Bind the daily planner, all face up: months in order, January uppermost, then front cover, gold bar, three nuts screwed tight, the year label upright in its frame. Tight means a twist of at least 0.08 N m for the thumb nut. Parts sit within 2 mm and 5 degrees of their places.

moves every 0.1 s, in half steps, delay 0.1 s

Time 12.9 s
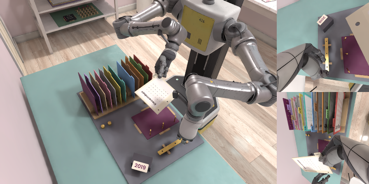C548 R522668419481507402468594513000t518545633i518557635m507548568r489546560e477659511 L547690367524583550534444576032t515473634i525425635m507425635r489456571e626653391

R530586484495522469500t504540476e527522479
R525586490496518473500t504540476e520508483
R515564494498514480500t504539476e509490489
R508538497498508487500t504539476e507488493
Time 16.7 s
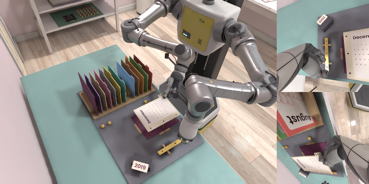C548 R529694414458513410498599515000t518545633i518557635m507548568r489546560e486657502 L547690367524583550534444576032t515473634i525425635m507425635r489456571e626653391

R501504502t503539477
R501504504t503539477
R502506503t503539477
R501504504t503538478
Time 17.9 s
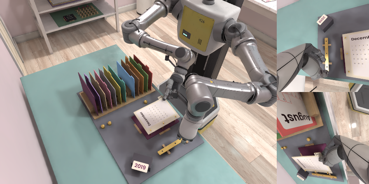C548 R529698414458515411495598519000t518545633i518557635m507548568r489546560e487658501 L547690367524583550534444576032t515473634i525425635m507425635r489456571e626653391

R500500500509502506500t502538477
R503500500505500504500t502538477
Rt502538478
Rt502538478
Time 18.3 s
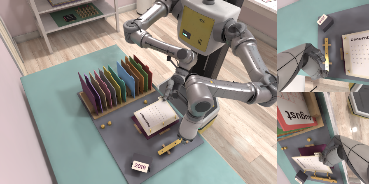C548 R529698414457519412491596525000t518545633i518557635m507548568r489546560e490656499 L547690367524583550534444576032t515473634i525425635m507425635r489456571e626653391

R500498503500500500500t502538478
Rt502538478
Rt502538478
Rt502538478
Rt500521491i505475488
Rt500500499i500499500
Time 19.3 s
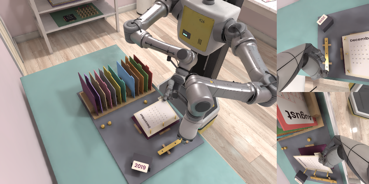C548 R529699414457519412491596526000t517543633i518560636m507548568r489546560e490656499 L547690367524583550534444576032t515473634i525425635m507425635r489456571e626653391

Rt500498500i500502499
hold
Ri500502499
Ri500501500
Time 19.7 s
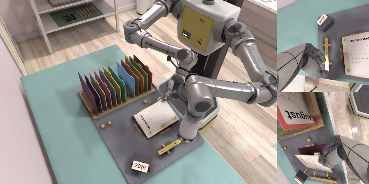C548 R529699414457519412491596526000t517541633i518562635m507548568r489546560e490656499 L547690367524583550534444576032t515473634i525425635m507425635r489456571e626653391

R502498506
R504498509i500499500
R507496517i500499500
R511492526501500502500
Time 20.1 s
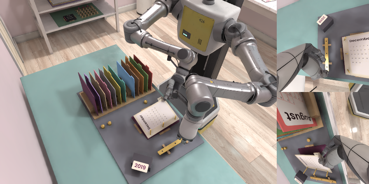C548 R530698415457519412491596526000t517541633i518562635m507548568r489546560e490656499 L547690367524583550534444576032t515473634i525425635m507425635r489456571e626653391

R509474533501496504500
R500448534503490510500
R484418533503482518500m500500501r500500501
R469392532505476524500t500499500m500498504r500498505
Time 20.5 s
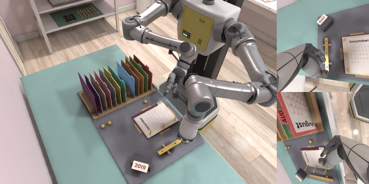C548 R531691421461518410484595526000t517541633i518562635m507548568r489546560e488652501 L547690367524583550534444576032t515473634i525425635m507425635r489456571e626653391

R453388531507472530500t500498501m500499507r500497507
R442398529508470531500i499500500m500500505r500497507
R430418526507468534500m500500503r500499506
R419436524507466537500t500499500i500501500m500500502
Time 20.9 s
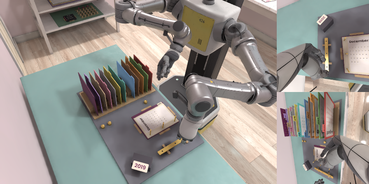C548 R521669427477516404459588524000t517539634i517562635m507547574r489543568e478634511 L547690367524583550534444576032t515473634i525425635m507425635r489456571e626653391

R413448526507466537500m500500502
R408456529508466536500m500500502r500500501
R404466531508464536500m500500502
R400482535507464537500m500500502
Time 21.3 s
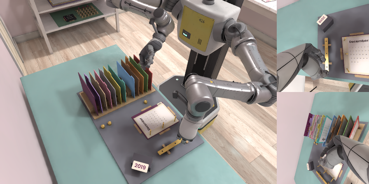C548 R503659432498519402432572515000t517538634i518563635m507547577r489543571e466625532 L547690367524583550534444576032t515473634i525425635m507425635r489456571e626653391

R397496539507464537500m500500502
R394502541508464536500m500500502e466502628
R393504542508464536500e477502622
R394504541507464537500e485504614
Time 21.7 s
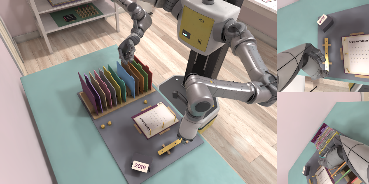C548 R482659440518527405414551498000t517538634i517563635m507547579r489543571e457624558 L547690367524583550534444576032t515473634i525425635m507425635r489456571e626653391

R394510544507464537500e493506601
R390518546507464534500e500502586
R397524544508466531500e502504568
R409528541507470530500
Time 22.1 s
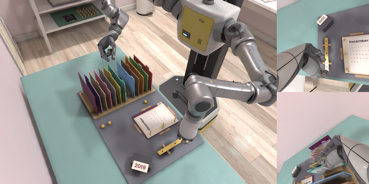C548 R460663449534539414407527476001t517538634i517563635m507547580r489543571e456624580 L547690367524583550534444576032t515473634i525425635m507425635r489456571e626653391

R420532535504472527500
R433540526504472527500
R444550518505470531500
R467550509504474527500
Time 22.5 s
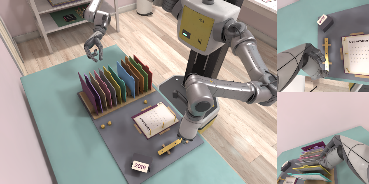C548 R444671456541551425410510457001t517538634i517563635m507547580r489543571e455628589 L547690367524583550534444576032t515473634i525425635m507425635r489456571e626653391

R490540500500482517500
R504520495499490508500
hold
hold
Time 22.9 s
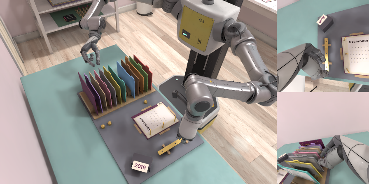C548 R441678456543557430415500447001t517538634i517563635m507547580r489543571e453641590 L547690367524583550534444576032t515473634i525425635m507425635r489456571e626653391

hold
hold
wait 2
R506500501
hold
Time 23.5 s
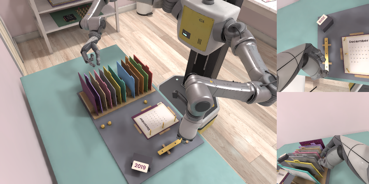C548 R441678456544557430415500447001t517538634i517563635m507547580r489543571e453641590 L547690367524583550534444576032t515473634i525425635m507425635r489456571e626653391

R503498500
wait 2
R507500495
R510502490
R516504481501498502500
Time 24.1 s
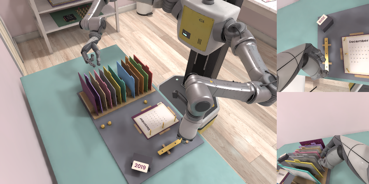C548 R442678456544557430415500447001t517538634i517563635m507547580r489543571e453641590 L547690367524583550534444576032t515473634i525425635m507425635r489456571e626653391

R520504476
R520506476500498500500
R519506479
R512504486
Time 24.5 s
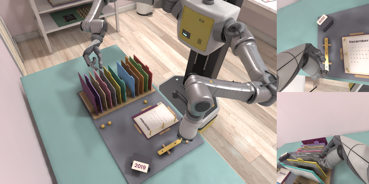C548 R445680451544557431416500446001t517538634i517563635m507547580r489543571e453640585 L547690367524583550534444576032t515473634i525425635m507425635r489456571e626653391

R509500491
hold
Rt500500501
Rt500499501i499500501
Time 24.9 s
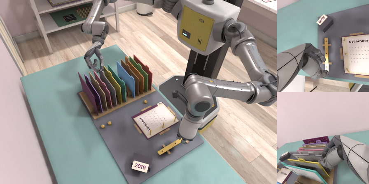C548 R446681448544557431416500446000t517539634i518562635m507547580r489543571e452639582 L547690367524583550534444576032t515473634i525425635m507425635r489456571e626653391

hold
Rt500501500
Rt501505500i501496500
Ri501494500
Rt501505500i501493500
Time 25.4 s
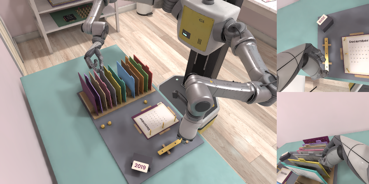C548 R447681448545557431416500446000t517542635i517561636m507547580r489543571e452639582 L547690367524583550534444576032t515473634i525425635m507425635r489456571e626653391

Rt501508497i502490496
Rt503525488i505474487m500500497r500501498
R504496502t505540477i508462475r500500497
R504488502t506543473i509459471m500500496r500500497
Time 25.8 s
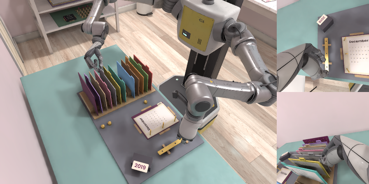C548 R447681448544557431416500446000t517544634i518557635m507547578r489544570e452639582 L547690367524583550534444576032t515473634i525425635m507425635r489456571e626653391

R501476502t506543474i509459472m500500497r500500497
R501448502t506542474m500500497r500500497
R502420503t506541475m500500497r500500497e506468501
R504392502t506541475m500500497r500501497
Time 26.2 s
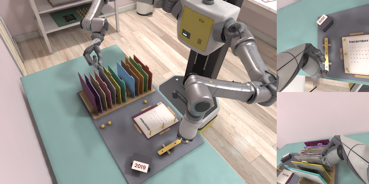C548 R446673448544557431416500446000t518545633i518557635m507547574r489544566e453637583 L547690367524583550534444576032t515473634i525425635m507425635r489456571e626653391

R504374502t506541475m500500497r500501497
R507374500500502497500t506541475m500500497r500501497
R517390496499506491500t505540475i509458471m500500497
R536424489494516482500t505540475m500501498r500501498
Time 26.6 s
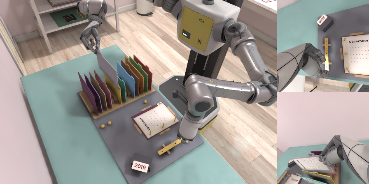C548 R447648448544557431415501447000t518546633i518558635m507547570r489545562e455626583 L547690367524583550534444576032t515473634i525425635m507425635r489456571e626653391

R554460483495524472500t505540475m500501498
R568482478493528466500t505540476m500501499r500502499e525428473
R573494475493532463500t505539476e528428463
R576498475494534460500t505539476e527438456
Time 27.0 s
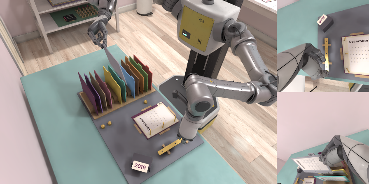C548 R459640443542544420409518462000t518546633i518558635m507548568r489546560e459613580 L547690367524583550534444576032t515473634i525425635m507425635r489456571e626653391

R576502475494534460500t505539476
R579508473494534460500t505539476
R584514470494534460500t505539476
R588518469493536459500t505539476i510457471
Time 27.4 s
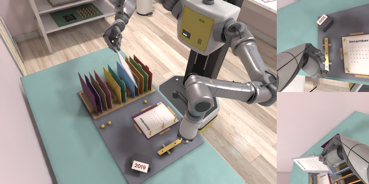C548 R475641437532528409411543482000t518546633i518558635m507548568r489547560e464603571 L547690367524583550534444576032t515473634i525425635m507425635r489456571e626653391

R590520468491536460500t505539476
R590522468492534461500t505539476e526496403
R593528468494534460500t505539476
R591538469493534459500t505539476
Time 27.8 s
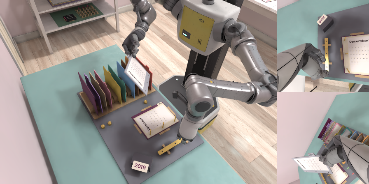C548 R493645429514516402425566500000t518546633i518558635m507548568r489547560e468601553 L547690367524583550534444576032t515473634i525425635m507425635r489456571e626653391

R585552471491534460500t505539476
R581566472491534460500t505539476e537536393
R580574470491532460500t505539476
R578578471492532461500t505539476
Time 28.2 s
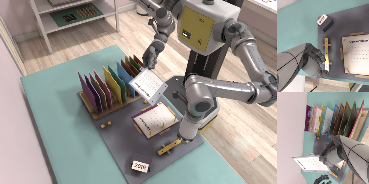C548 R510657422493509401450586511000t518546633i518558635m507548568r489547560e476605531 L547690367524583550534444576032t515473634i525425635m507425635r489456571e626653391

R573580475492532461500t505539476
R559584480493530463500t505539476
R548588485494526467500t505539476e532572435
R536588489495524472500t505539476e527568449
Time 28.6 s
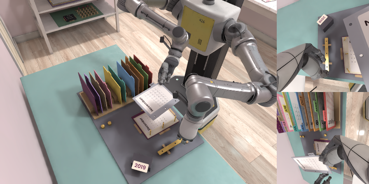C548 R524675416473509404478596515000t518546633i518558635m507548568r489547560e484619511 L547690367524583550534444576032t515473634i525425635m507425635r489456571e626653391

R529582492494522475500t505539476
R519564496496516481500t505539476i510456470
R514540500496508488500t504539476
R507516503498504494500t504539476
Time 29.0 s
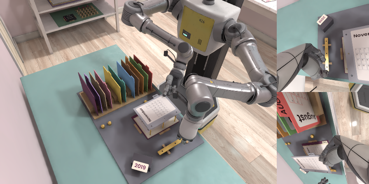C548 R529691414461511409496599514000t518546633i518558635m507548568r489547560e489632502 L547690367524583550534444576032t515473634i525425635m507425635r489456571e626653391

R502504503t505539476
Rt504539476
Rt504539476
Rt504539476
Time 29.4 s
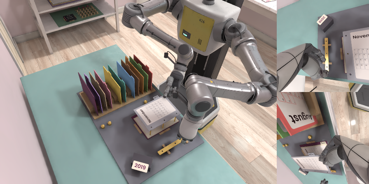C548 R529693414460511409498599513000t518546633i518558635m507548568r489547560e489634501 L547690367524583550534444576032t515473634i525425635m507425635r489456571e626653391

Rt504539476
Rt504539477
Rt504539477
Rt504539477
Rt504539477
R500496503t504539477
R498496504t504539477
Rt504539477
Rt504539477
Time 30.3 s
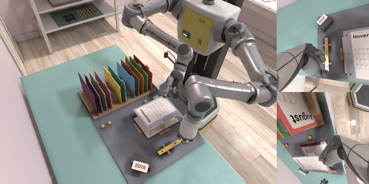C548 R529693414460511409498599513000t518546633i518558635m507548568r489547560e489634501 L547690367524583550534444576032t515473634i525425635m507425635r489456571e626653391

Rt504539477
Rt504539477
R501500502t504539477
R502504503502500499500t504539477
R502508503503502500500t504539477
R502508503503502500500t504539477
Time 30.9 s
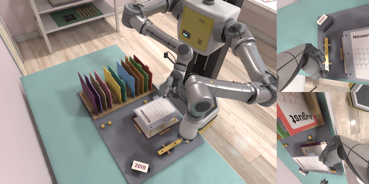C548 R529693414460512409498599514000t518546633i518558635m507548568r489547560e489634501 L547690367524583550534444576032t515473634i525425635m507425635r489456571e626653391

R502506503503500500500t504539477
R501506504t504539477
R501504504t504539477
R502504503t504539477
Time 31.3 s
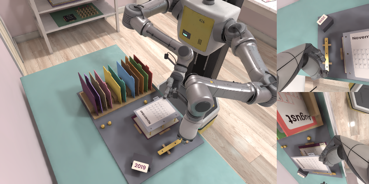C548 R529695414460514410498599516000t518546633i518558635m507548568r489547560e490635501 L547690367524583550534444576032t515473634i525425635m507425635r489456571e626653391

R501504502t504539477
R498504501t504539477
Rt504538477
R500500503501500502500t504538477i510456469
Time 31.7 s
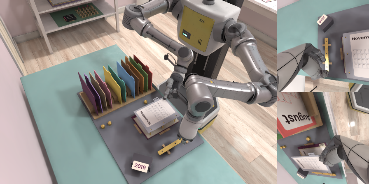C548 R529697414460514410498599516000t518546633i518558635m507548568r489547560e490636500 L547690367524583550534444576032t515473634i525425635m507425635r489456571e626653391

R502500503504500502500t504538477
R503500500506500505500t504539477
R503500500509500506500t504539477
R501502502510500507500t503538477
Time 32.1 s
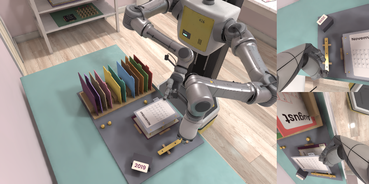C548 R529697414459516410496598519000t518546633i518558635m507548568r489547560e491636500 L547690367524583550534444576032t515473634i525425635m507425635r489456571e626653391

R501502502509502506500t503538477
R501500502509500506500t503538477
R501498502506500505500t503538477
Rt503538477
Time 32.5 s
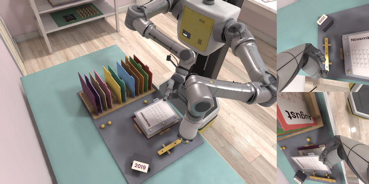C548 R530698414458521411492596526000t518546633i518558635m507548568r489547560e493635498 L547690367524583550534444576032t515473634i525425635m507425635r489456571e626653391

Rt503538477
Rt503538477
Rt503538477
Rt503538477
Rt503538477
Rt501521491i505475488
Rt500501500i500499500
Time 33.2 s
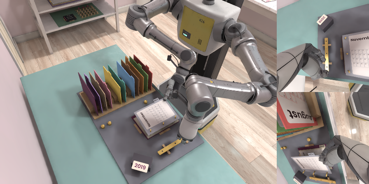C548 R530698414458521412491596528000t518546633i518558635m507548568r489547560e494635497 L547690367524583550534444576032t515473634i525425635m507425635r489456571e626653391

Rt500500499i500501500
Rt500500499i500501500
Rt500500499i500500499
Ri500500499
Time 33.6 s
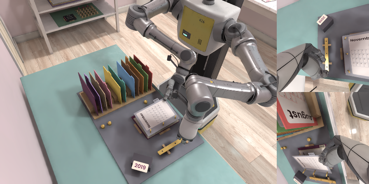C548 R530698414458521412491596527000t517544633i517561636m507548568r489547560e494635497 L547690367524583550534444576032t515473634i525425635m507425635r489456571e626653391

Rt500498500i500502499
hold
R502498506
R504498509
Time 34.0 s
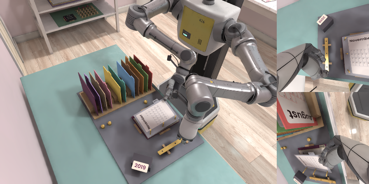C548 R530698414458521412490596527000t517542633i517563635m507548568r489547560e494635497 L547690367524583550534444576032t515473634i525425635m507425635r489456571e626653391

R507496517
R513494525
R509476533501496504500
R497448534503490510500
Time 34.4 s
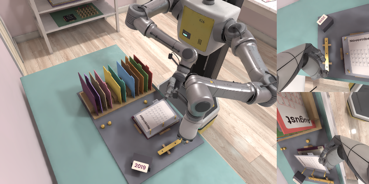C548 R532697418458521412490596527000t517542633i517563635m507548568r489547560e494634498 L547690367524583550534444576032t515473634i525425635m507425635r489456571e626653391

R482418533503482518500t500499500m500500502r500499503
R469394532505476524500t500498501i500499501m500500504r500499505e474412550
R457388533505472528500t500497501i500500501m500499504r500499506
R451400535508470531500m500499508r500499506
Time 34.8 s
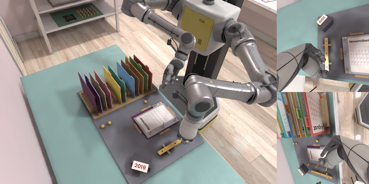C548 R528679424469518407473592527000t517540634i517563636m507548571r489546564e490621505 L547690367524583550534444576032t515473634i525425635m507425635r489456571e626653391

R445418537507468534500m499500505r500499505
R438434537506466535500m499501504r500498504
R435448539507466537500m500500502
R435456544507466537500m500499503
